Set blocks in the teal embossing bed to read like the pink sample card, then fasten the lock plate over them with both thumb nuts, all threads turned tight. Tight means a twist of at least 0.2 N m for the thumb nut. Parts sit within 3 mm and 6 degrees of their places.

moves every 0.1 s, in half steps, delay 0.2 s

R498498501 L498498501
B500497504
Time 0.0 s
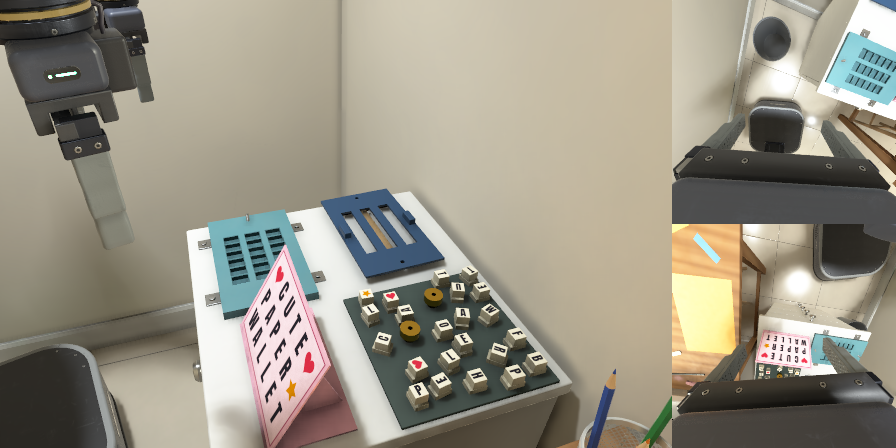C535 R456552328500600500447500585110e377491333 L419570445500600500553500415110e342498454

B501487514
B501475529
L501500496 B502463543
B504452555
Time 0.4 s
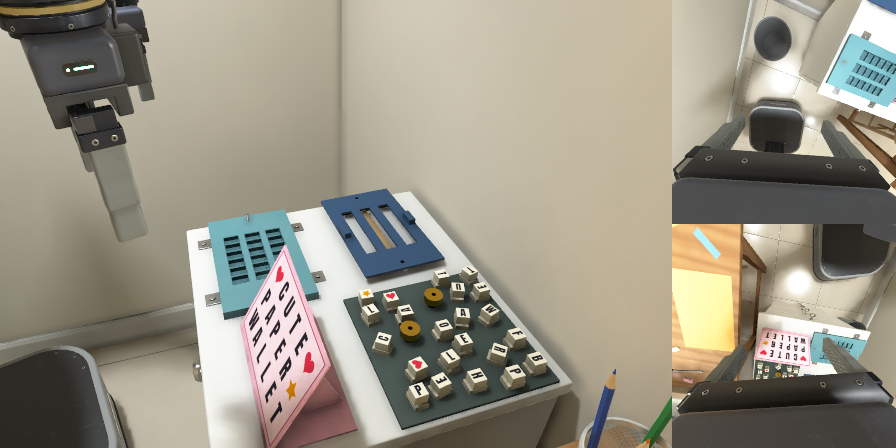C535 R459551330500600500445500584110e380491333 L419570445500600500555500417110e342498452

B505444563
B506438571
B506435576
B507434577
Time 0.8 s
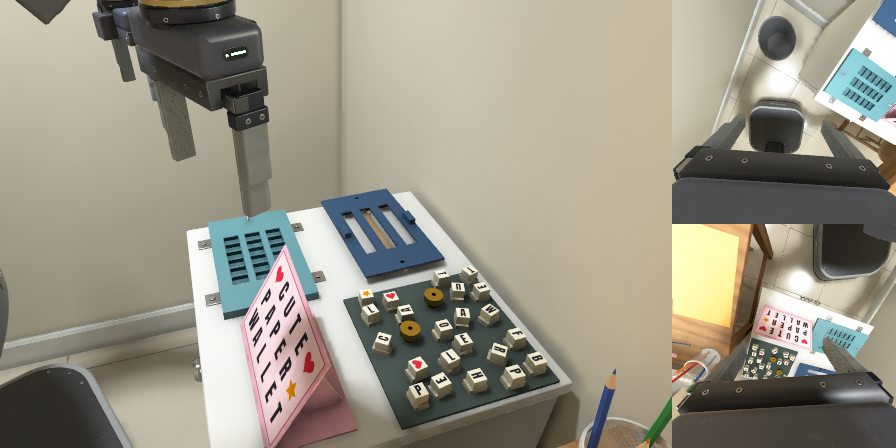C535 R480552338500600500432500573110e399491328 L421571445500600500568500427110e344498441

B506437573
B505442567
B504450557
B503460546
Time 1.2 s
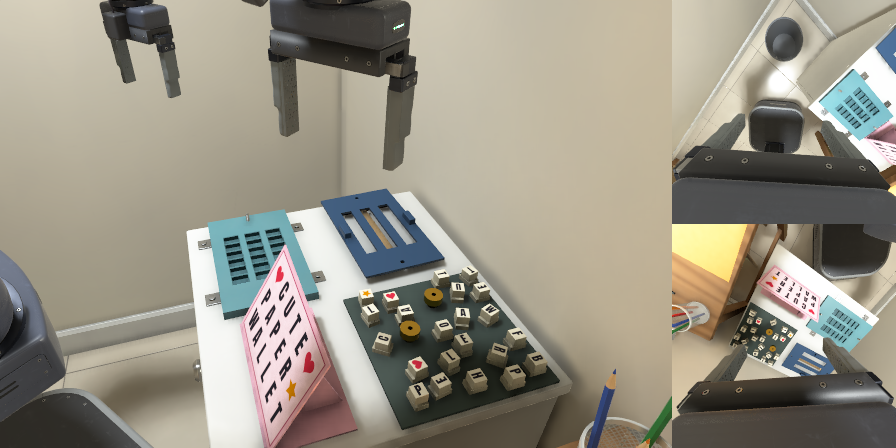C535 R505552354500600500418499557110e428491328 L424571446500600500583500444110e349498425

B502471534
B501483520
hold
hold
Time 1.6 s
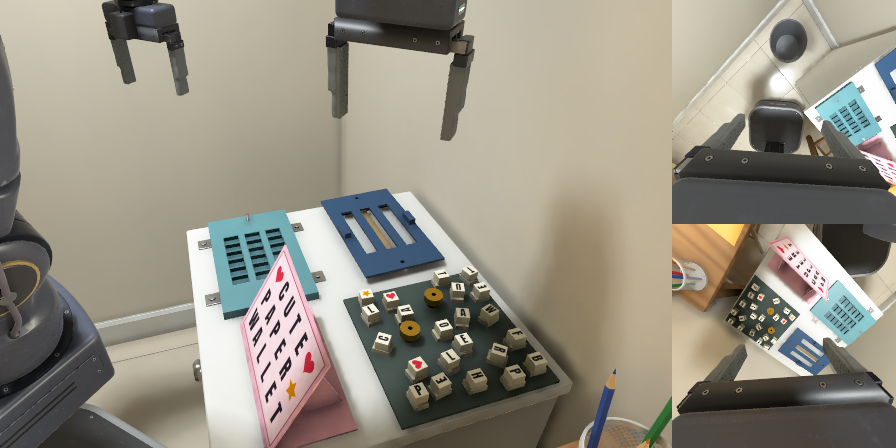C535 R517552366500600500411500546110e446491330 L425571447500600500589500454110e354498416

hold
R500500497
hold
hold
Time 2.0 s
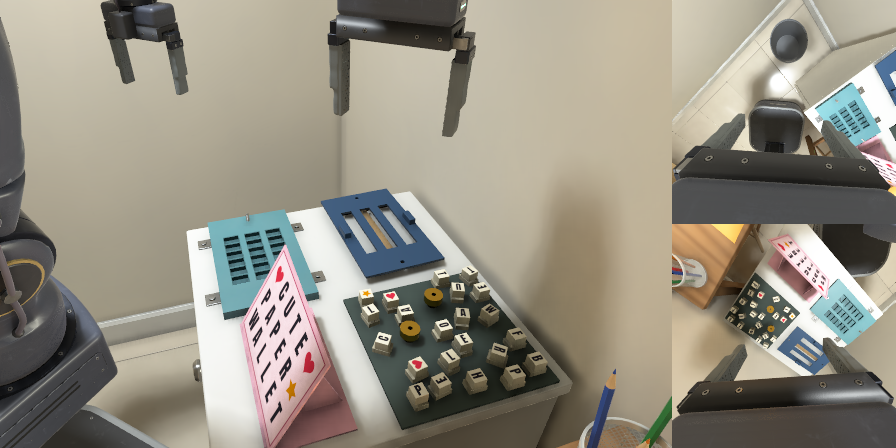C535 R517552367500600500411500545110e447491330 L425570447500600500589500455110e355498415

hold
E493505
E471522
E439546
E408569
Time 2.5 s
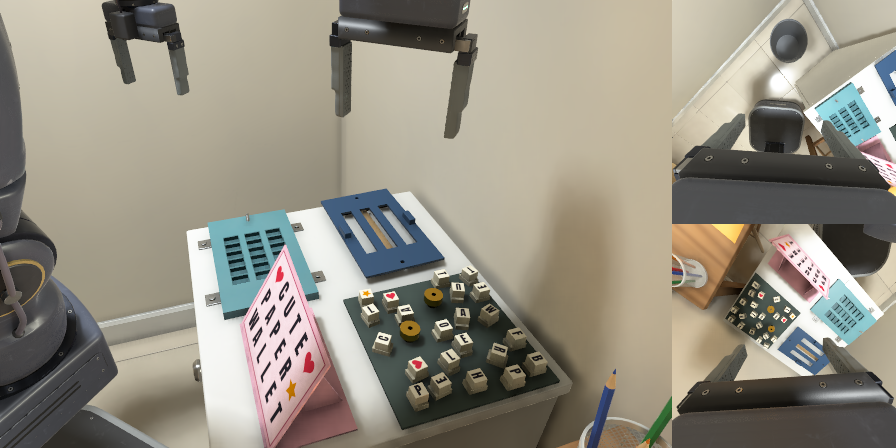C535 R517552366500600500411500546110e447491330 L425571447500600500589500455110e355498415

E391581
E394579
E418561
hold
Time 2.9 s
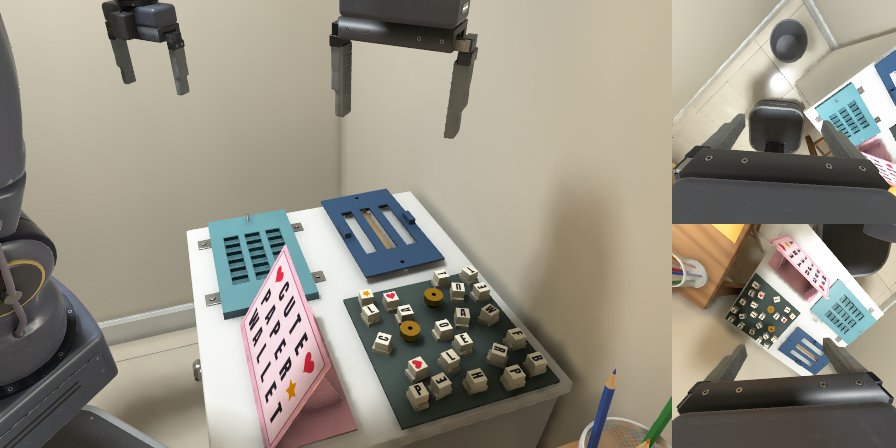C535 R517552366500600500411500546110e447491330 L425571447500600500589500455110e355498415

hold
hold
hold
hold
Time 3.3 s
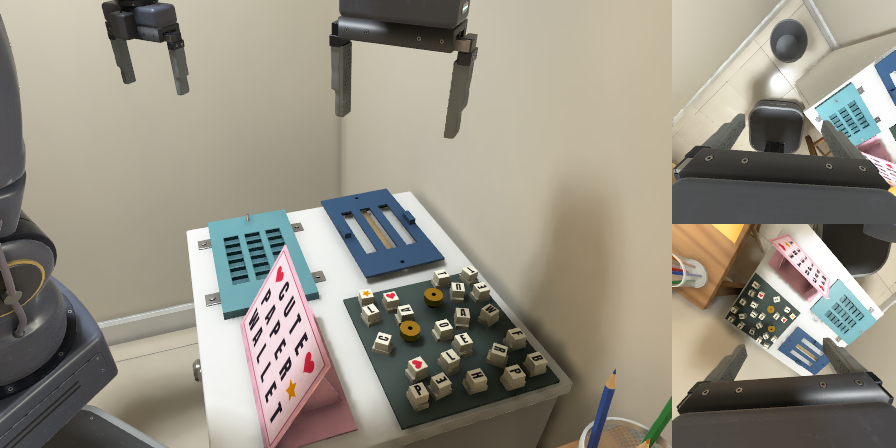C535 R517552366500600500411500546110e447491330 L425571447500600500589500455110e355498415

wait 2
R496516501500494500460 L478498498
R495536505500486500460 L454498497
R490568508500476500460 L423498499
R488596512500466498500 L402498499
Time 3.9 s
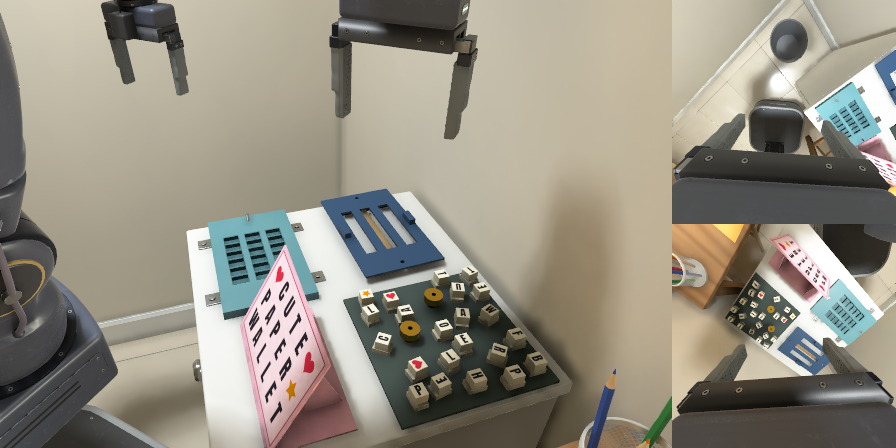C535 R517553367500600500410500544110e448491330 L424571447500600500589500455110e354497415

R487616516500460498460 L389498497
R489620516500458500460 L389498497
R489624516500458500460 L389500497
R487622516500458500460 L391500497
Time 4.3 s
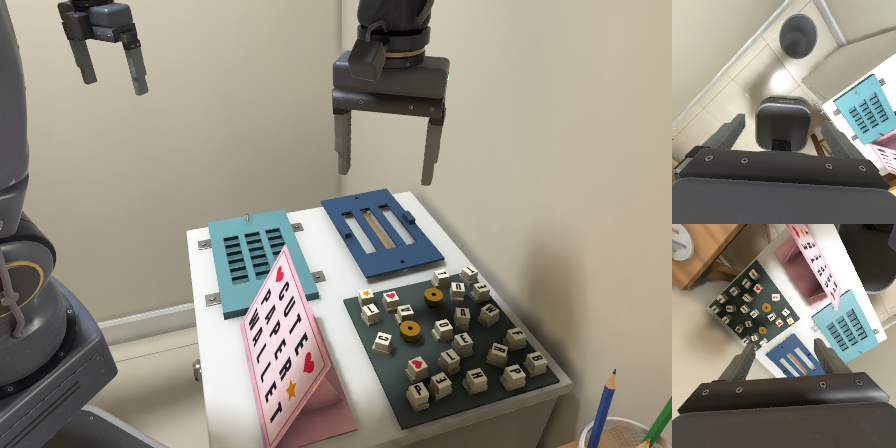C535 R516569369500600500404500526085e449492333 L409570447500600500589500455110e338492412

R486622518500458498500 L387498496
R489618516502460498500 L393498498
R492596511502474500500 L417498498
R495572505500486500500 L443498499
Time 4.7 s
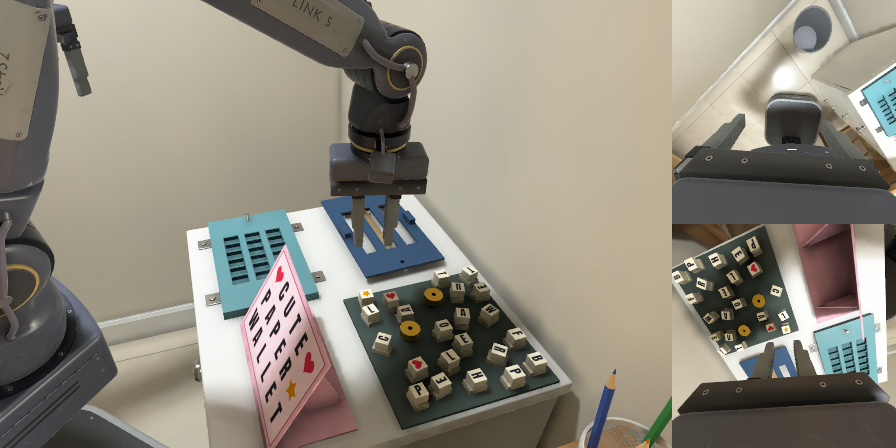C535 R513599373500600499400500492023e457496341 L382571446500600500589500455110e319489405

R498542502500494498500 L470498498
R498520500 L488500498
R498506498
R498504498 L498500500
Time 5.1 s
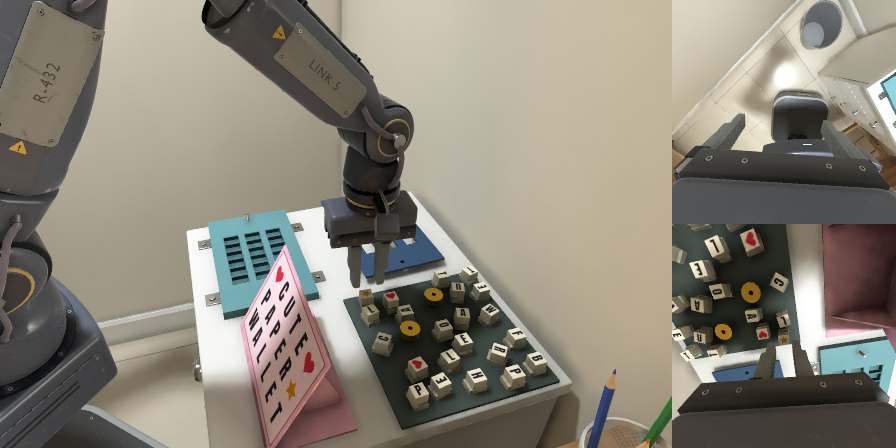C535 R512615375500600500402500478023e465501347 L369570446500600500589500455110e309489401

L498498500
hold
R498498500
hold
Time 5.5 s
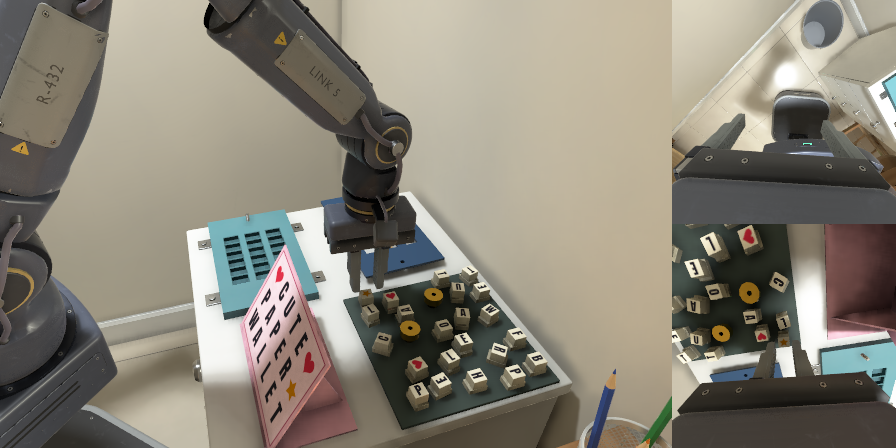C535 R512617374500600500402500478023e465502348 L369571446500600500589500455110e309489401

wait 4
R498496498 L496498499
hold
hold
hold
R498512498
R498522498
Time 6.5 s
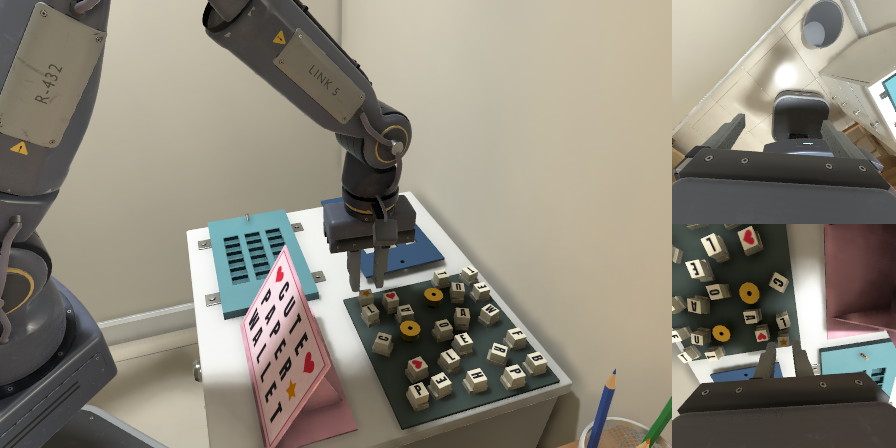C535 R512616374500600500402500478023e465501347 L369570446500600500589500455110e309489401

R498526498
R498522500500500500490
R498514500
hold
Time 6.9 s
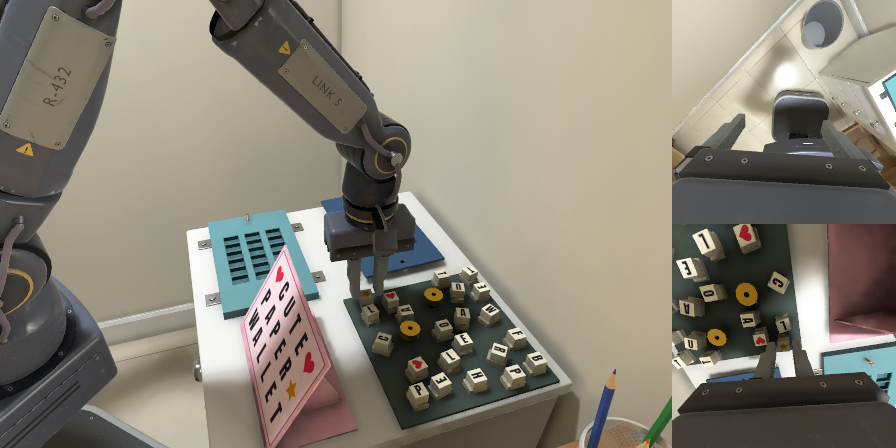C535 R512620374500600500402500478023e467503349 L369570446500600500589500455110e309489401

hold
R498494500
R498478500
R494460501500494500496
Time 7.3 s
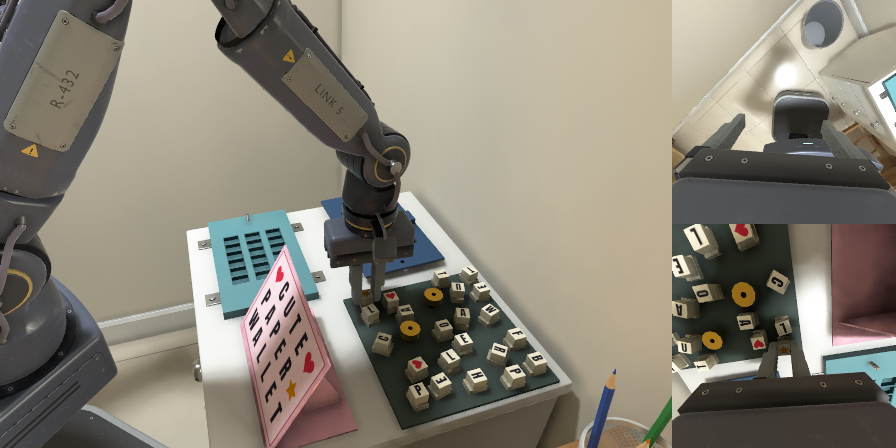C535 R512622374500600500402500478017e468504350 L369570446500600500589500455110e309489401

R474444509500466500500
R448440518500436500500
R426458526500412500500
R415484530500398502500
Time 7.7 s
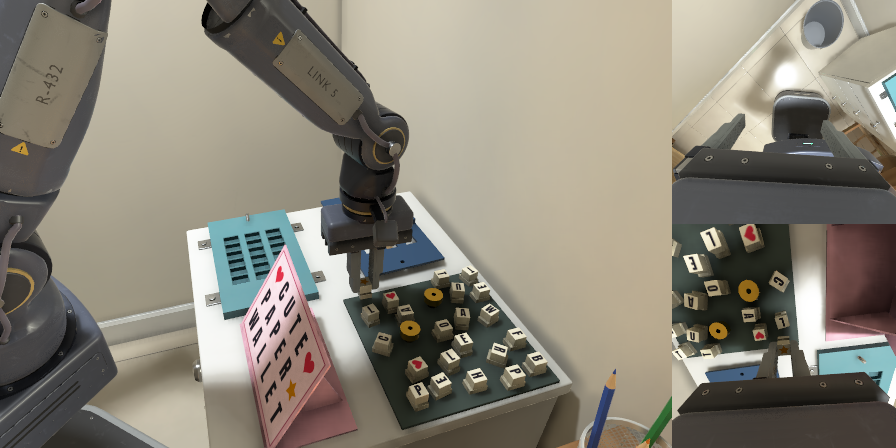C535 R510615375500600500405500469017e464500346 L369570446500600500589500455110e309489401

R412498532500392502500
R412500532500392500500
R413498530500392500500
R413500530500394500500
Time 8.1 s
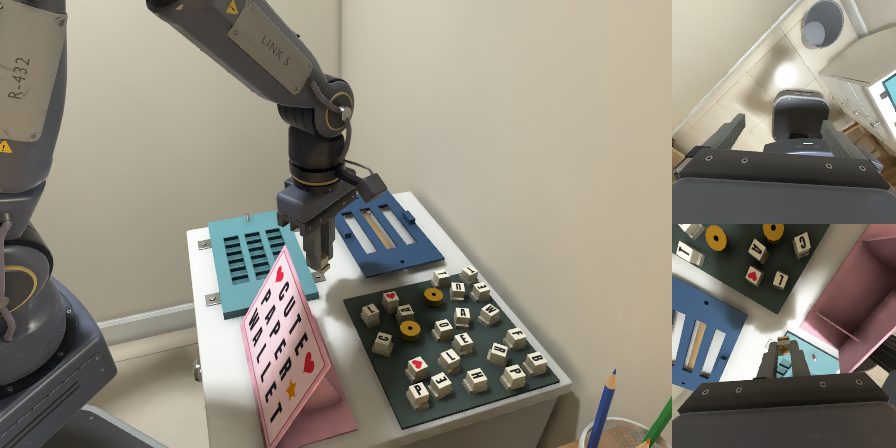C535 R493610381500600500449500414017e457496340 L369570446500600500589500455110e309489401

R435514522502420502500
R456528516502448502500
R476528508500474502500
R492516500500492500500
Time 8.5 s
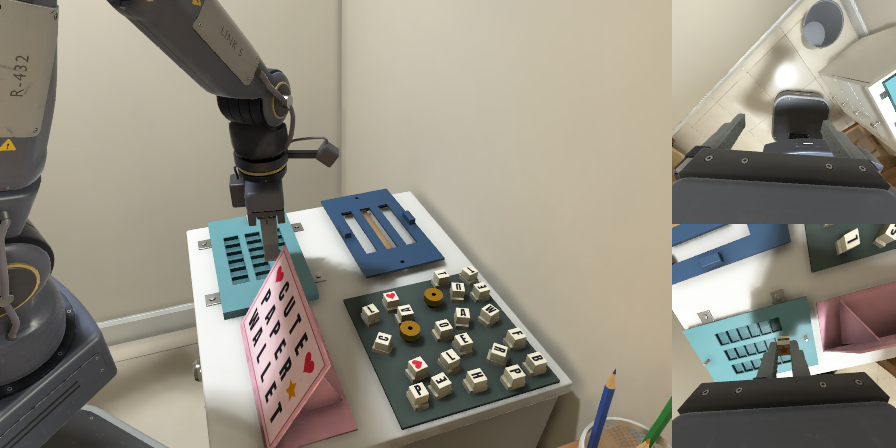C535 R477611387500600500519500402017e455495340 L369570446500600500589500455110e309489401

R498506498
hold
hold
hold
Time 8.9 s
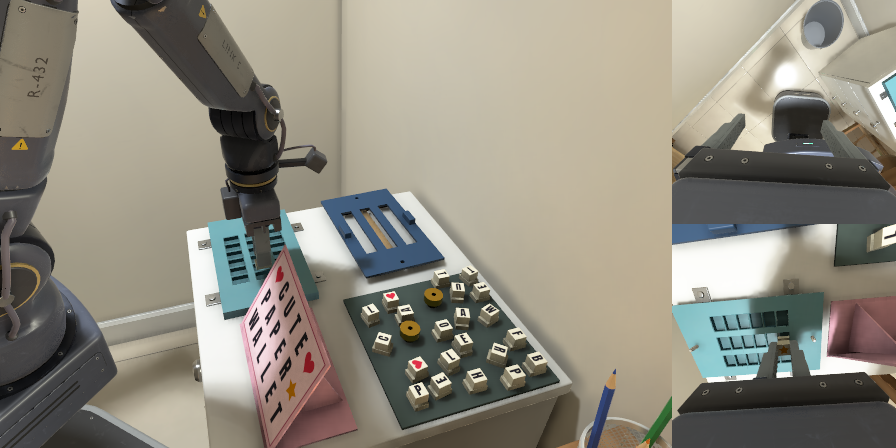C535 R474616388500600500530500405017e457496343 L369570446500600500589500455110e309489401

hold
R498506500
R498514500
R498518498
R496518497
R496516497502498498500
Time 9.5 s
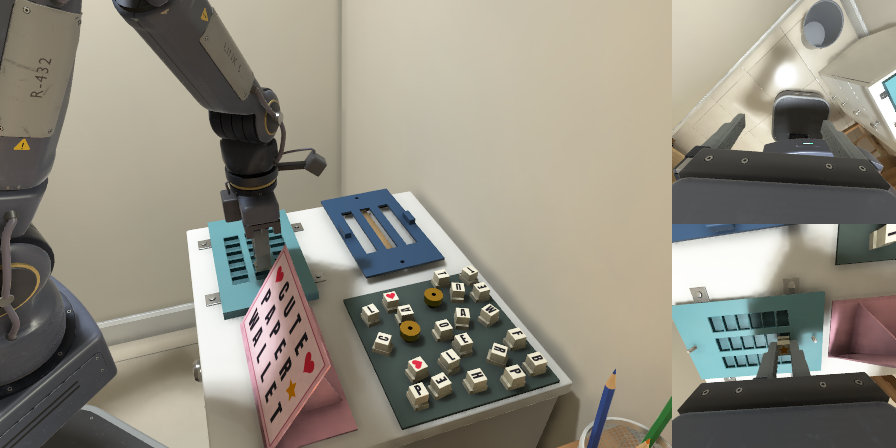C535 R474617388500600500530500405017e458497344 L369570446500600500589500455110e309489401

R498514500
R500510498500500500500
R500510500
hold
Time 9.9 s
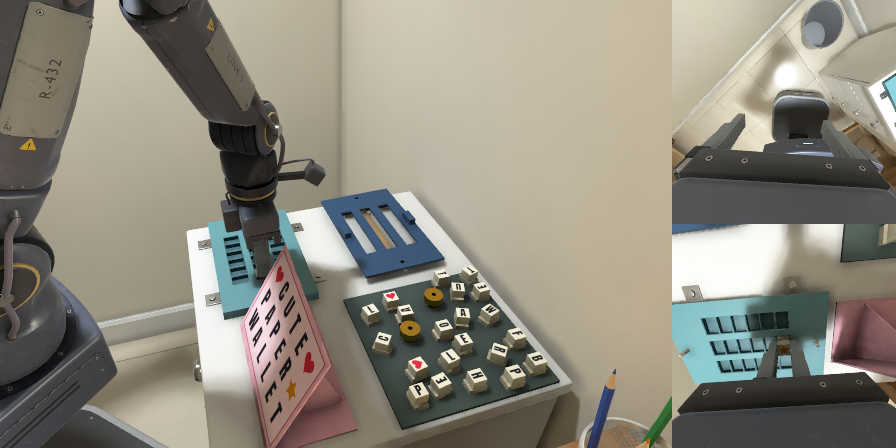C535 R473621388500600501531500405017e459498346 L369570446500600500589500455110e309489401

R498500500
hold
hold
R498498500502500500510
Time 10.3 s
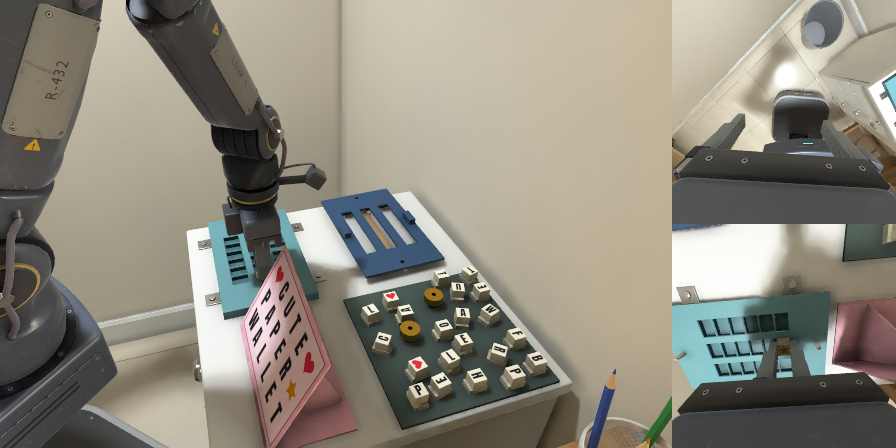C535 R474622388500600500530500405017e460498347 L369570446500600500589500455110e309489401

R498498500502500500506
R498498500500500500500
hold
R500496500
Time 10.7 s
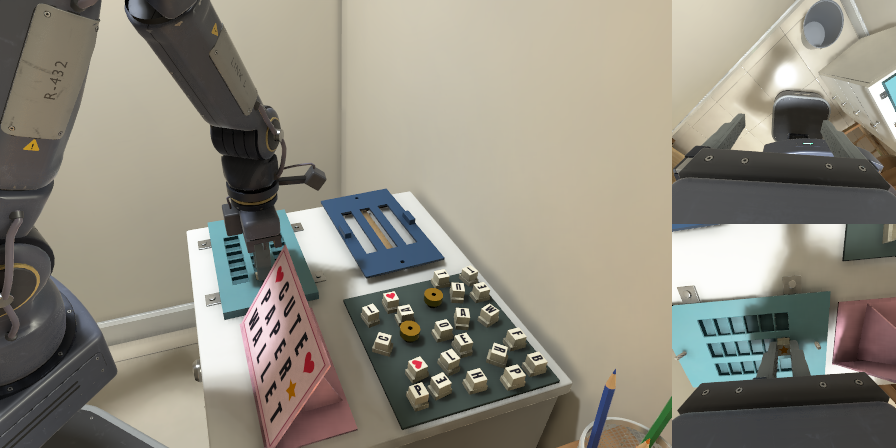C535 R473622388500600500530500405017e460498347 L369570446500600500589500455110e309489401

R500480498
R505460495500504500500
R535446488500522500500
R569444481500542500500
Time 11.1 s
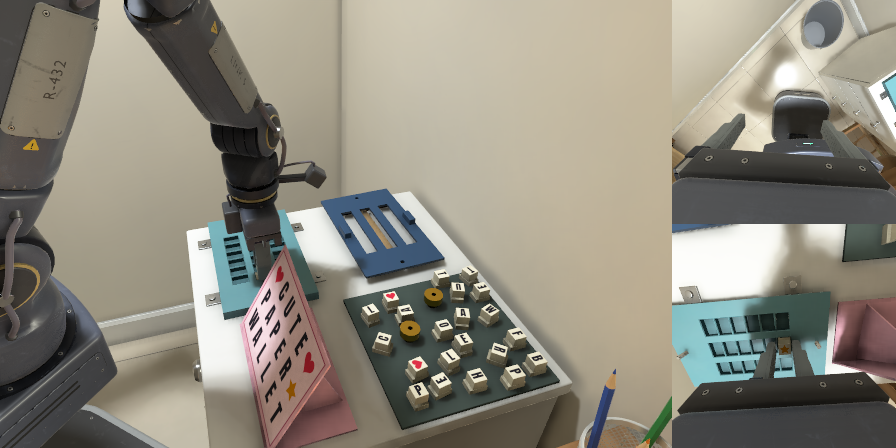C535 R474621388500600500530500405023e460498346 L369570446500600500589500455110e309489401

R597462464500560500500
R608486446500572500500
R610498426500578500500
R601500411500578500500
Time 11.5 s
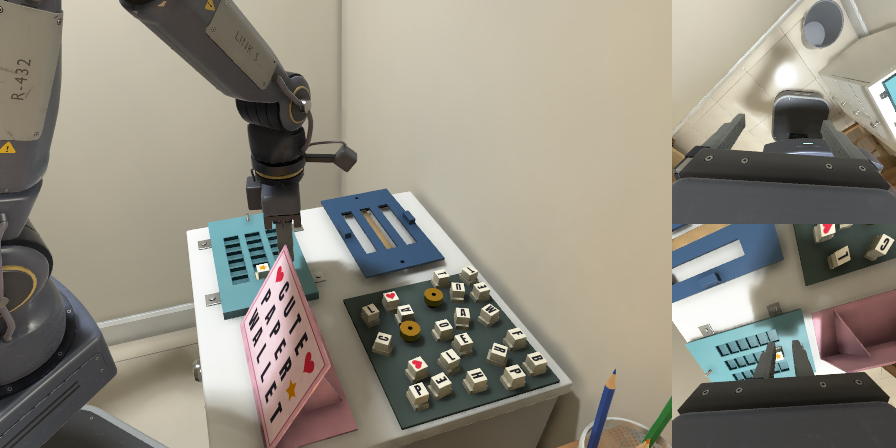C535 R486610384500600500504500400023e457495339 L369570446500600500589500455110e309489401

R590498403500576498500
R585498396498576498500
R579500397498572500500e522514500
R579504399500572500500e530520504
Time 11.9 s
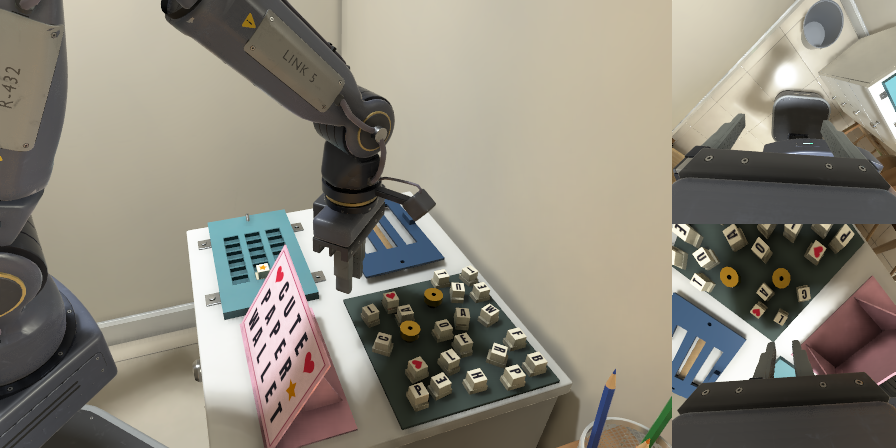C535 R509610366500600501448500414023e460498336 L369570446500600500589500455110e309489401

R562518420500556500500
R536532450500534500500
R515530476498516498500
R503518493
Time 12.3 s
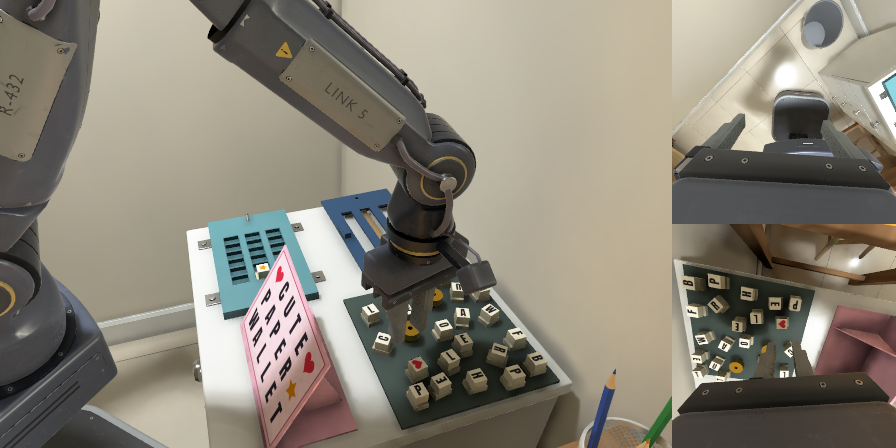C535 R524612347499600501414500449023e467502337 L369570446500600500589500455110e309489401

R498506500
R498500502500500500500
hold
R498500500
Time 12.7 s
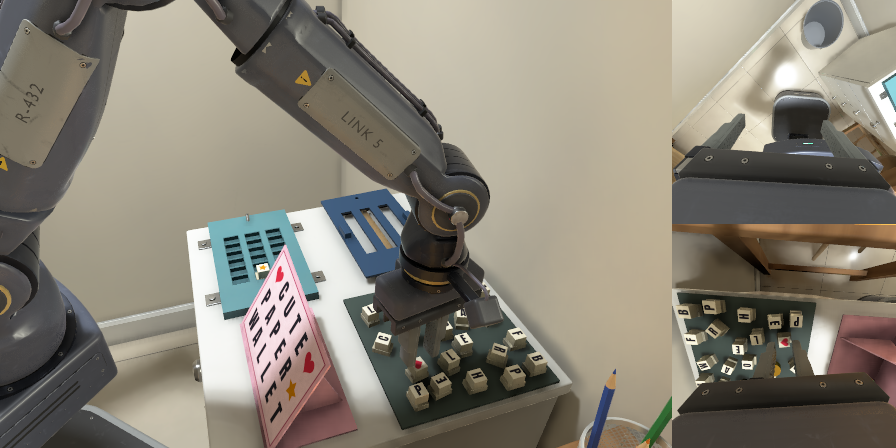C535 R527617344500600500410500456023e470504337 L369570446500600500589500455110e309489401

hold
hold
R498508498
R499518496
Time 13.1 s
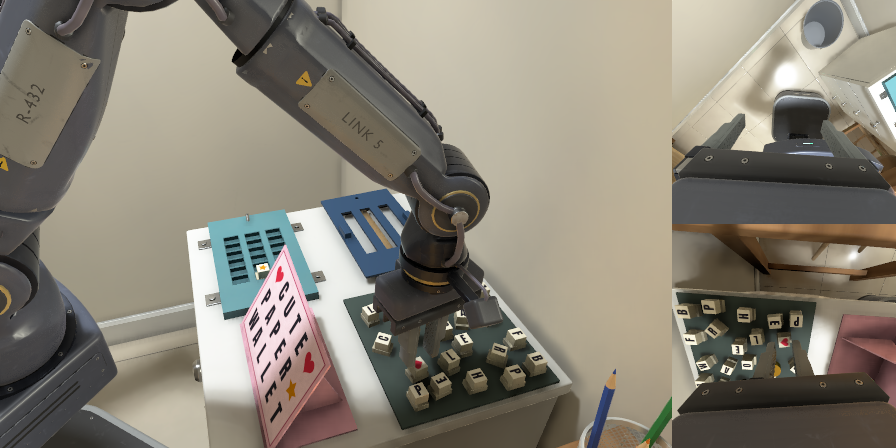C535 R527617344500600500410500456023e470505338 L369570446500600500589500455110e309489401

R499524496
R498522498500500498490
hold
R498502500
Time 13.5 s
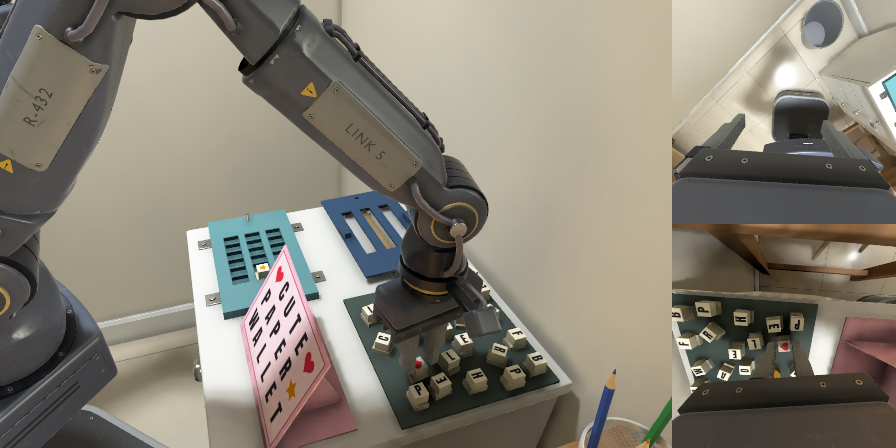C535 R527621343500600500410500456023e472506338 L369570446500600500589500455110e309489401

hold
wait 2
R498496500
R498478500
R495458503500506500500
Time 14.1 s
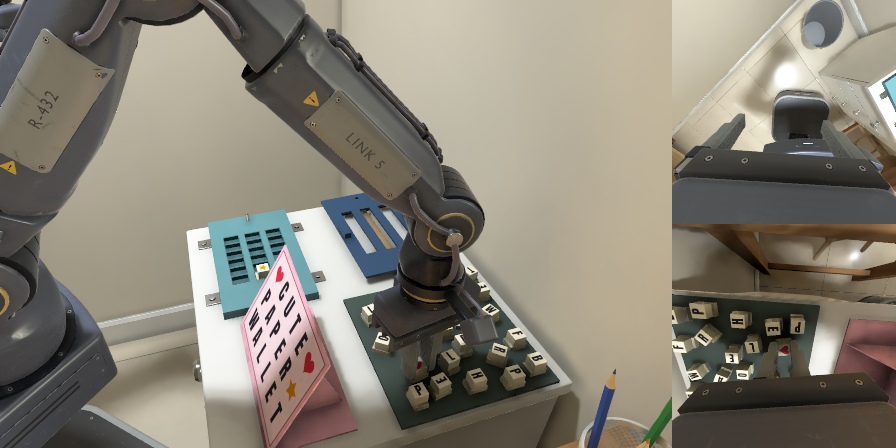C535 R527622343500600500410500456017e473507338 L369570446500600500589500455110e309489401

R481444525500534500500
R462442550500566500500
R448460569500590500500
R440482578500604500500
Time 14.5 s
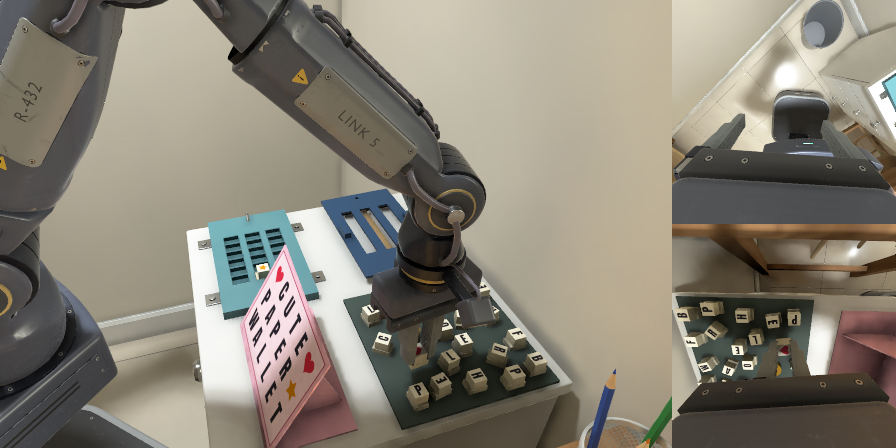C535 R525615345501600500406501465017e468503338 L369570446500600500589500455110e309489401

R437496582500608500500
R437498584500610500500
R437500584500612500500
R437500582502610500500
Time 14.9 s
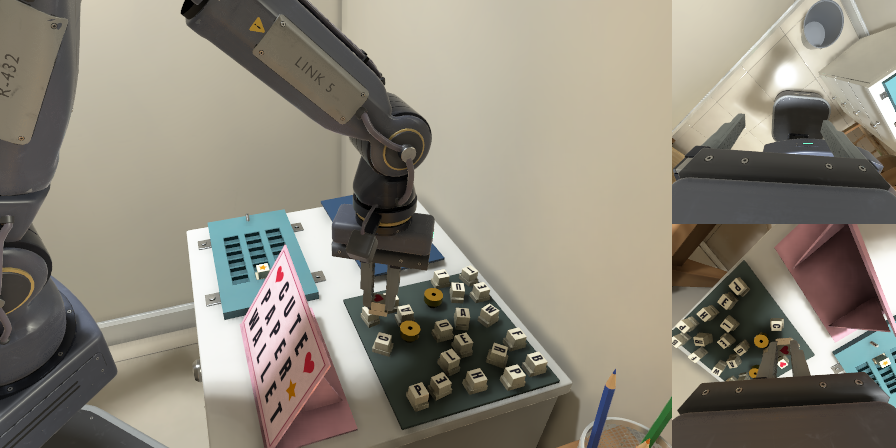C535 R515610359501600500403501525017e460497343 L369570446500600500589500455110e309489401

R435498583502612500500e463492556
R437498582500610500500
R439498584500610500500
R439500584500610500500
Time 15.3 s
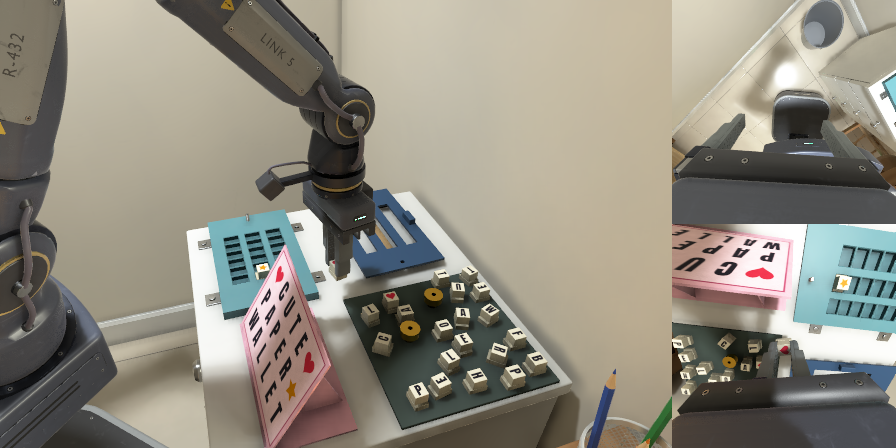C535 R501610379500600500460500592017e453495353 L369570446500600500589500455110e309489401

R437498584500610500500
R437498584500610498500
R439498582500610498500
R442502578502606500500
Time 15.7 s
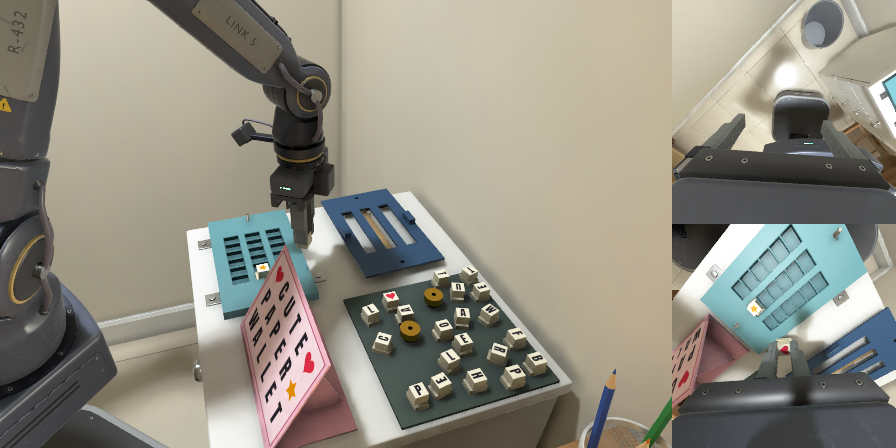C535 R488610397500600499539501592017e442496368 L369570446500600500589500455110e309489401

R453516562502584500500
R468528541500556500500
R484526517500528500500
R495516505
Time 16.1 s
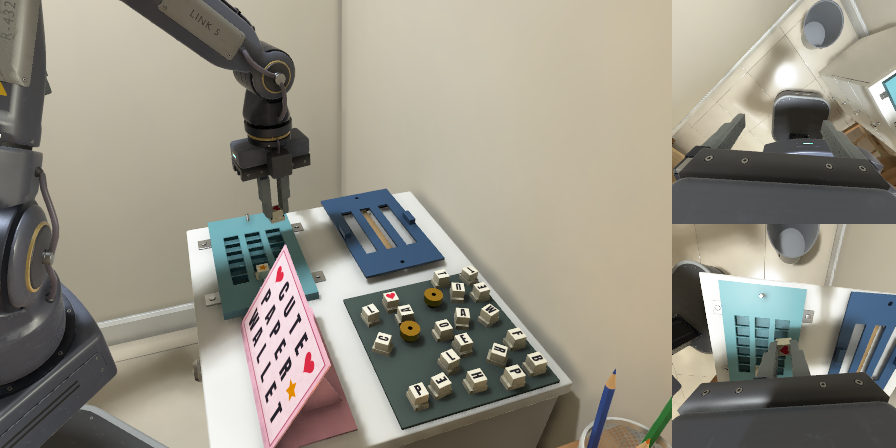C535 R476612414500600499591501542017e428500382 L369570446500600500589500455110e309489400

R500506498502502500500
hold
R498500498
hold
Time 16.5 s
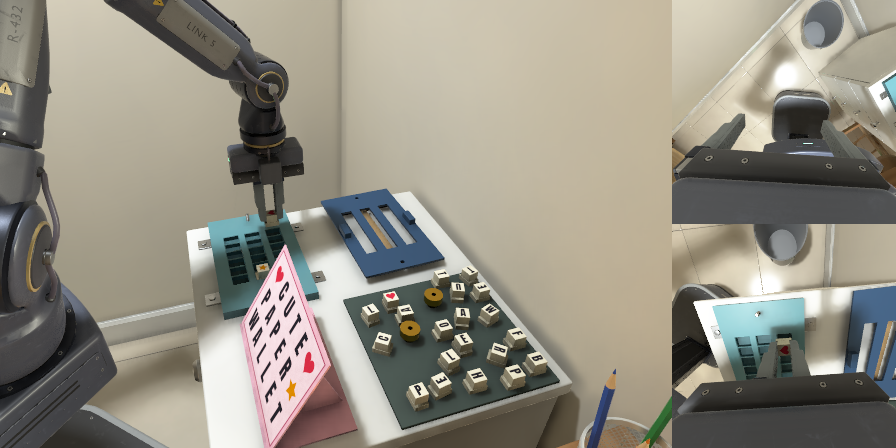C535 R474616416499600500595501530017e427503386 L369570446500600500589500455110e309489400

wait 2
R500506498500500498500
R500514498
R500520498
R500520498
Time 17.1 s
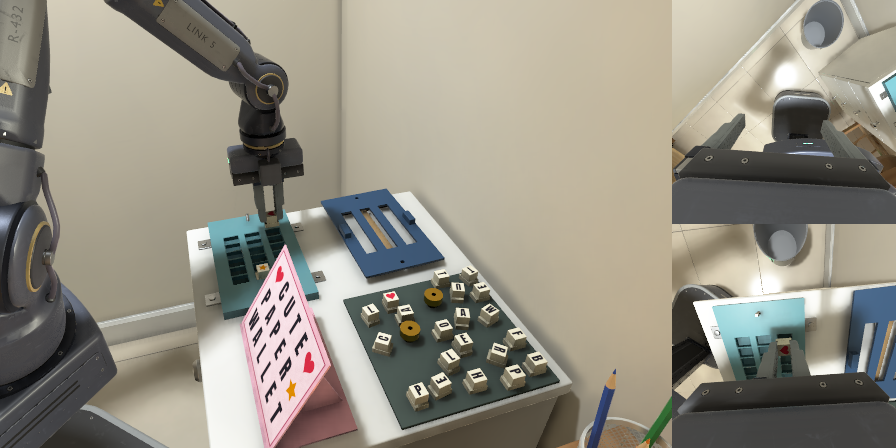C535 R474616416500600500595500530017e427503386 L369570446500600500589500455110e309489400

R500518498
R500512498
R498510498
R498506498
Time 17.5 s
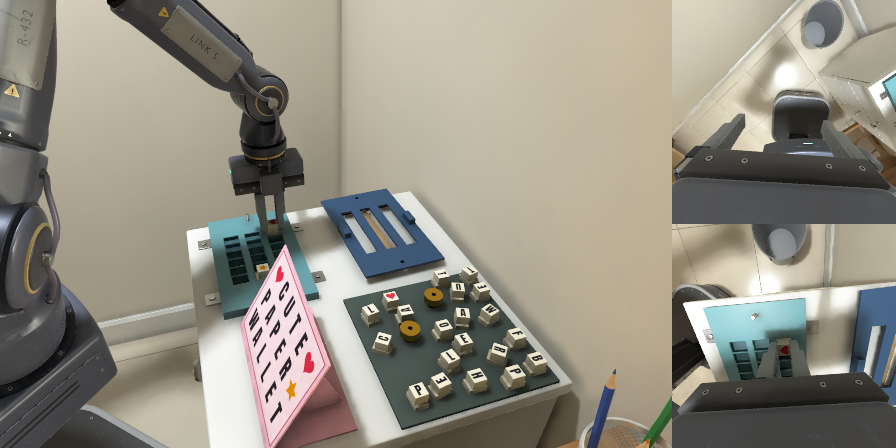C535 R474621416500600500595500530017e428505388 L369570446500600500589500455110e309489400

hold
hold
R498502498500500500510
R498502498500500500506
hold
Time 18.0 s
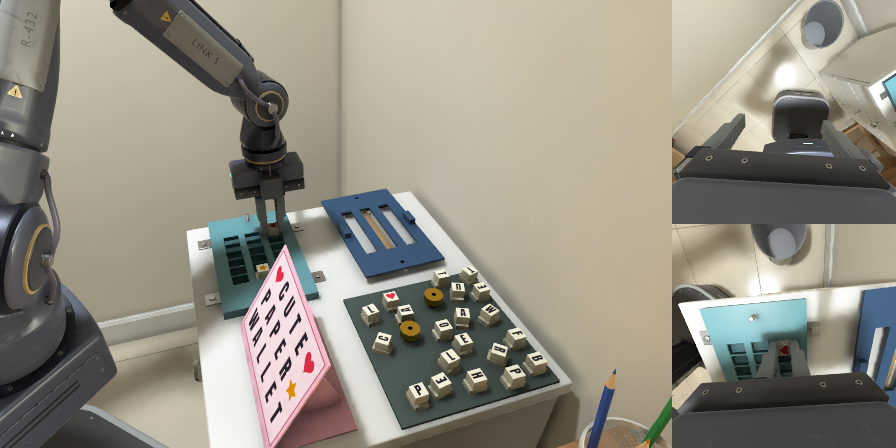C535 R474622416501600500595499530017e429505389 L369570446500600500589500455110e309489400

hold
hold
hold
R500486500
R500466498500498500500
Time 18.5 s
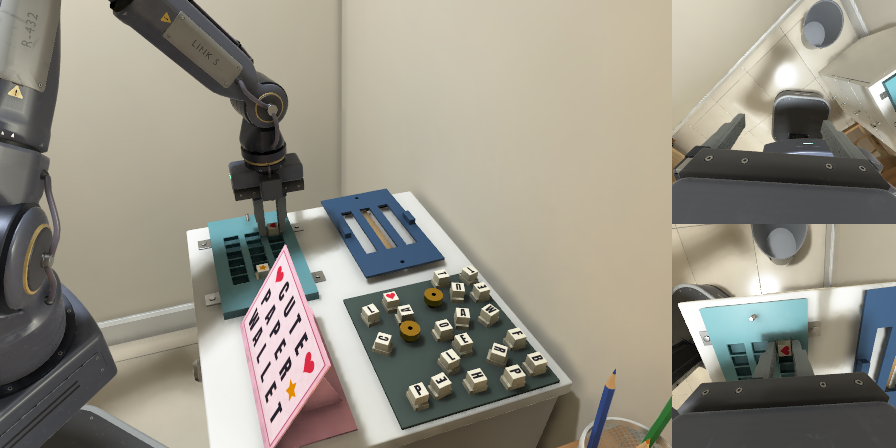C535 R474623416500600500595500530023e429505389 L369570446500600500589500455110e309489400

R511450484500480500500
R529442455500450500500
R549452428500422502500
R560476410500402502500
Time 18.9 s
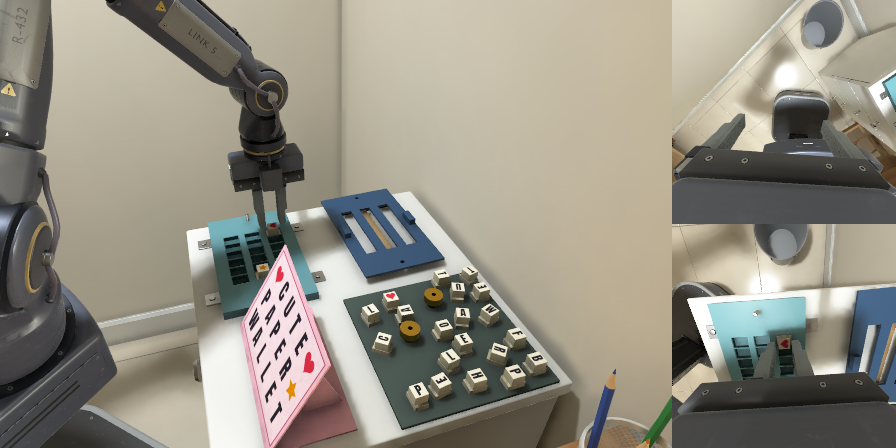C535 R475617415500600500593500536023e428502385 L369570446500600500589500455110e309489400

R565494405500392500500
R566500403500388500500
R563498404500392500500
R563498404500392500500
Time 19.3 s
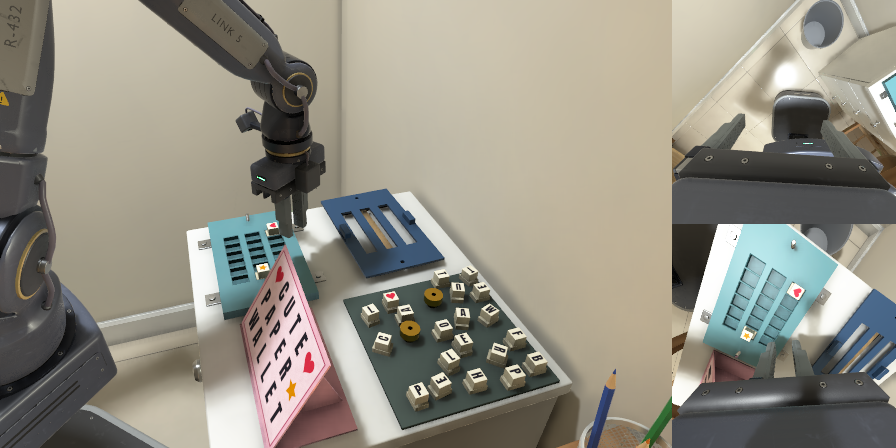C535 R487611398500600500551500586023e441495368 L369570446500600500589500455110e309489400

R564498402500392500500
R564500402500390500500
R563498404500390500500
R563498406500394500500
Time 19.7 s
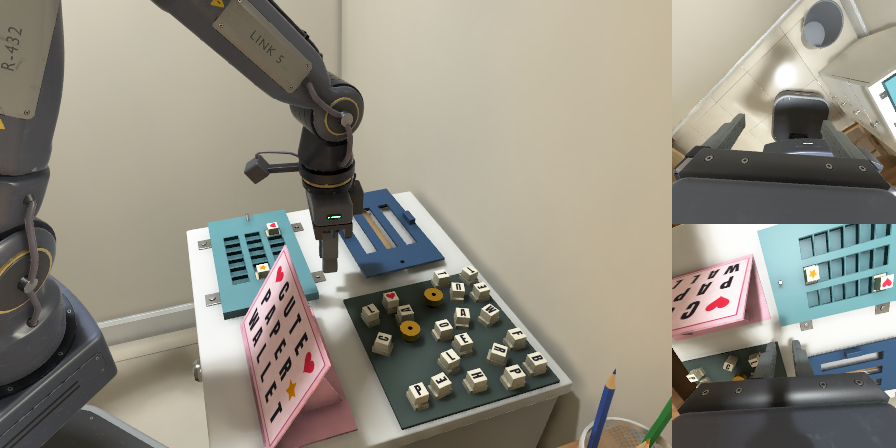C535 R500611377500600500474499597023e453495352 L369570446500600500589500455110e309489401

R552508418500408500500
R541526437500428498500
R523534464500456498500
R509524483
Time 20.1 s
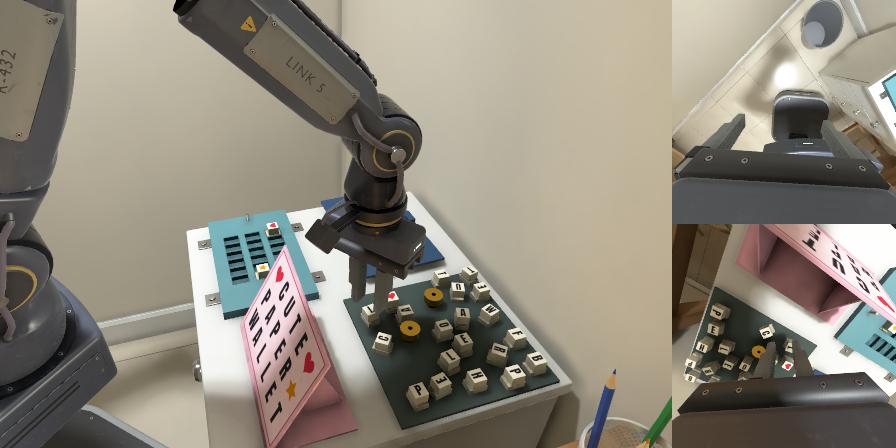C535 R514611358499600500415499553023e460498342 L369570446500600500589500455110e309489401

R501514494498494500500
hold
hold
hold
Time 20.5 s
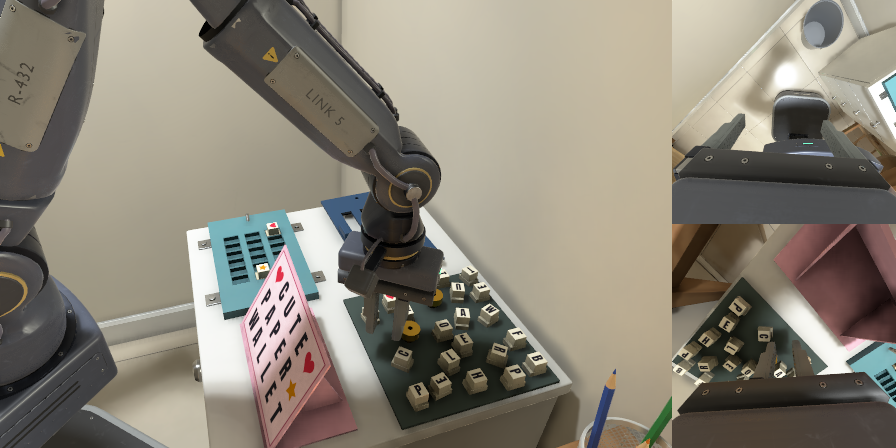C535 R517617353500600500406500535023e465501342 L369570446500600500589500455110e309489401

R498480500
R498456500
R498420498500500498500
R498394498
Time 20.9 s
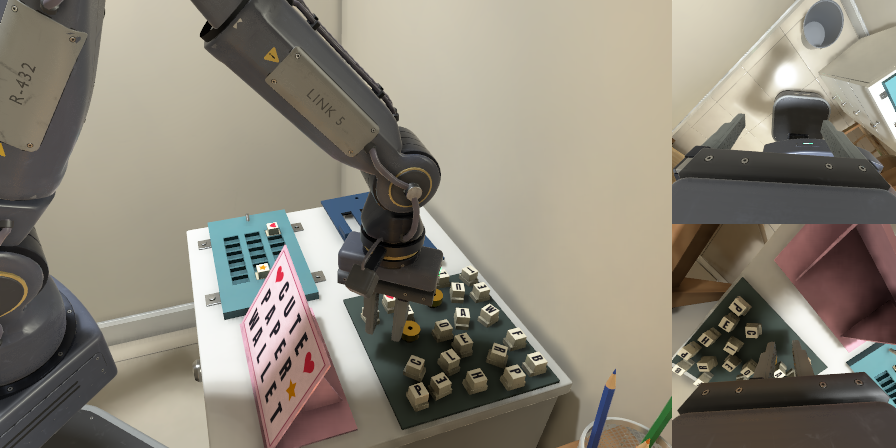C535 R517616353499600500406500535023e464500342 L369570446500600500589500455110e309489401

R498396500
R498420500
R500452500
R498476500
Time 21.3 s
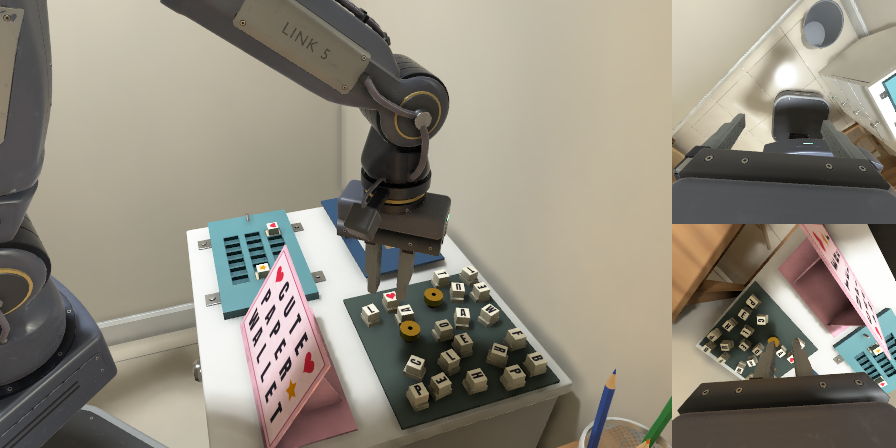C535 R517597353501600500406501535023e454494335 L369570446500600500589500455110e309489401

R498490500
hold
hold
R506516491500502500500
